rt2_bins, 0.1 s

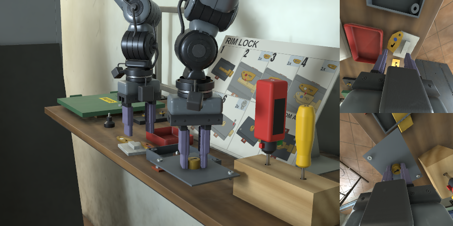R 367 -138 71, 0 0 -100, 93 -37 0, 25. L 413 187 47, 0 0 -100, -100 -2 0, 49. Base. Camera -102 -873 367, 48 85 -23, 87 -49 1

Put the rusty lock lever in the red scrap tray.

0 128 128 128 128 128 128 254 131 107 129 128 128 128 122 128 128 128
